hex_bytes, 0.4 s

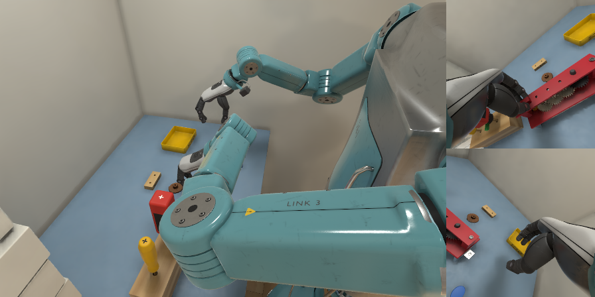R -32 483 743, 0 100 0, -98 0 17, 50, tips 15 14 125, 24 79 126, 6 79 126. L -70 531 490, 2 100 3, 99 -2 -13, 7, tips 15 -36 124, 24 -57 125, 6 -59 124. Base. Camera 657, 0 63 77, 100 0 0

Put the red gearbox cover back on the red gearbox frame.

8008008008008008007A78008008008008008008008008008167F480380080081DFFF800800800800800800800800800800800800
